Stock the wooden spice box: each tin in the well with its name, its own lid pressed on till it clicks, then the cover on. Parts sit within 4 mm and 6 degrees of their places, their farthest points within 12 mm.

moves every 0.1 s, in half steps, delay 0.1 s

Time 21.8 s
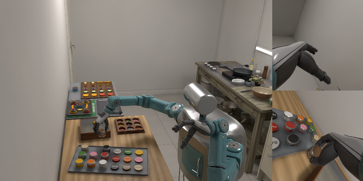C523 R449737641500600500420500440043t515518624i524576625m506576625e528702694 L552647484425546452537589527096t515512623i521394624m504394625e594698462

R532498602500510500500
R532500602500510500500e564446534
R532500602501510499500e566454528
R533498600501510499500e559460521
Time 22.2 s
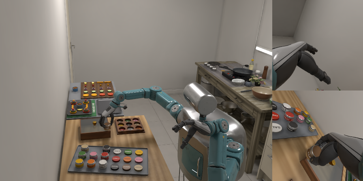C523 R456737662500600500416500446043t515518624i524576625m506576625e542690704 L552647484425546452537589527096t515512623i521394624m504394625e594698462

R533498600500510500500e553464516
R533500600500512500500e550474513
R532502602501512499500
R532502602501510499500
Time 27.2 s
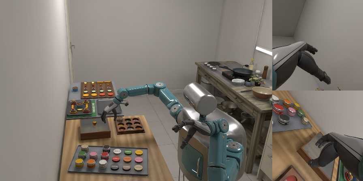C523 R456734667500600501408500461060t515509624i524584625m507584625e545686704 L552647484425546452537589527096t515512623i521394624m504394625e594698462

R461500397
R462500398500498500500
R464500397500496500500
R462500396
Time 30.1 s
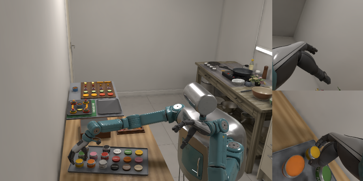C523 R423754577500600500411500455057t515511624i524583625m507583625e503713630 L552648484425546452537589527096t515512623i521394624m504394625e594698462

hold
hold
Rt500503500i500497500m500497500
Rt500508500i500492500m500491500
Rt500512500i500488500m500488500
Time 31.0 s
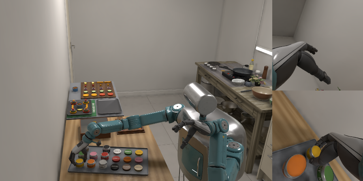C523 R422755577500600500411500455045t515515625i524575626m507575626e503714630 L552647484425546452537589527096t515512623i521394624m504394625e594698462

Ri499492499
R500496500t501519496i499488498m500489497
R501478501
R503456506
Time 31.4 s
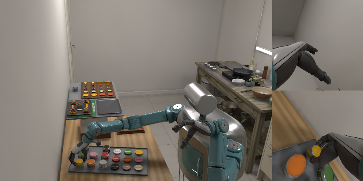C523 R422755577500600500411500455043t515518624i524577625m506576625e503714630 L552647484425546452537589527096t515512623i521394624m504394625e594698462

R508432518t502519496
R516422539
R529442567e500494584
R538472589e510510609
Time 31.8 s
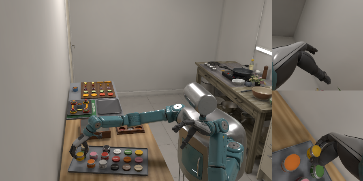C523 R424742581500600500411500455043t515518624i524576625m507576625e502710635 L552648484425546452537589527096t515512623i521394624m504394625e594698462

R545494603
R546500604
R546500604
R546502604
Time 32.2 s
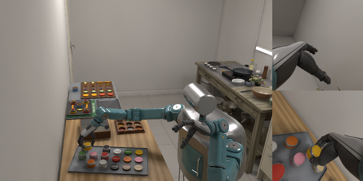C523 R433739601499600500411499455043t516518624i524576625m507575625e506713659 L552647484425546452537589527096t515512623i521394624m504394625e594698462

R546502604
R546502604
R545500605
R545500605
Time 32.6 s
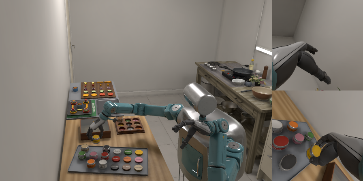C523 R443739623499600500411499455043t516518624i524576625m507575625e516712680 L552647484425546452537589527096t515512623i521394624m504394625e594698462

R545500603
R546500601
R545498603
R545498603e583398545
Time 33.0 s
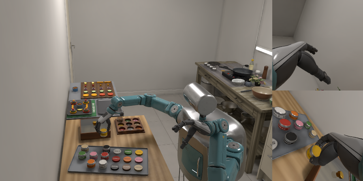C523 R453739645500600500411500455043t516518624i524576625m507575625e532700698 L552647484425546452537589527096t515512623i521394624m504394625e594698462

R545498605e578412530
R545498605
R546500604
R545500603
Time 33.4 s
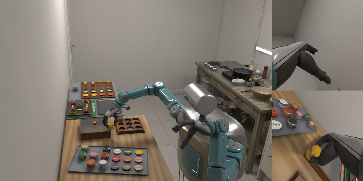C523 R463739669500600500411500455043t516518624i524576625m507575625e553678706 L552648484425546452537589527096t515512623i521394624m504394625e594698462

R545500603
R543500598
R538502586
R532504572
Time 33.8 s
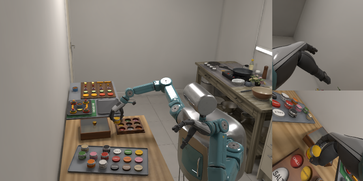C523 R472739688500600500411499455043t516518624i524576625m507575625e562676708 L552647484425546452537589527096t515512623i521394624m504394625e594698462

R522508550
R513512531
R506510514
hold
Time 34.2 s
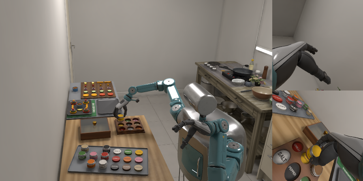C523 R477740700500600500411500455043t516518624i524576625m507575625e567678709 L552647484425546452537589527096t515512623i521394624m504394625e594698462

hold
hold
R500514497
R501530499
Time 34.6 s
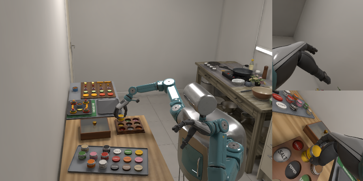C523 R477741700500600500411500455043t516518624i524576625m507575625e567678709 L552647484425546452537589527096t515512623i521394624m504394625e594698462

R501540499
R500538500
R500534500
R500528500
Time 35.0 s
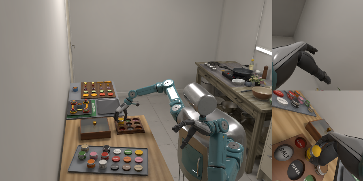C523 R477750700500600500411500455043t516518624i524576625m507575625e565681709 L552647484425546452537589527096t515512623i521394624m504394625e594698462

R500522500
R500520500
hold
R500504500
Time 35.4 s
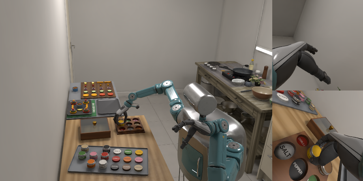C523 R477754700500600500411500455043t516518624i524576625m507575625e565682710 L552647484425546452537589527096t515512623i521394624m504394625e594698462

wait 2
Rt501510498i499494499m500495499
Rt500501500i500500501m500499500
Rt500499500i500501500m500501500
Rt500499500i500502500m500502500
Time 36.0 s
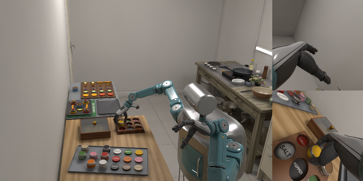C523 R477754700500600500411500455045t516517624i524577626m507576625e565682710 L552647484425546452537589527096t515512623i521394624m504394625e594698462

Rt500499500i500502500m500502500
Rt500498500i500503500m500503500
Rt500496500i500504500m500504500
Ri500503500m500503500
hold
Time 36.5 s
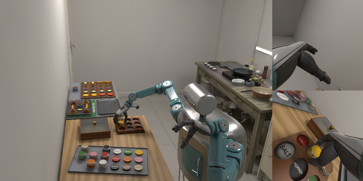C523 R477754700500600500411500455052t515513624i524581626m507580625e565682710 L552647484425546452537589527096t515512623i521394624m504394625e594698462

Rm500501500
R500490500t500497500i500503500m500503500
R500472500
R500446497
R498422490
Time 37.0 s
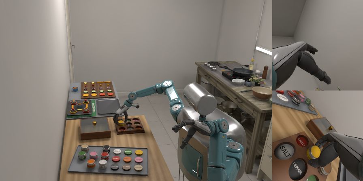C523 R477751700500600500411500455058t515510624i524584626m507583625e565681709 L552648484425546452537589527096t515512623i521394624m504394625e594698462

R494416471500498500500
R490426442500496500500
R486444417500494500500
R484464402500492500500
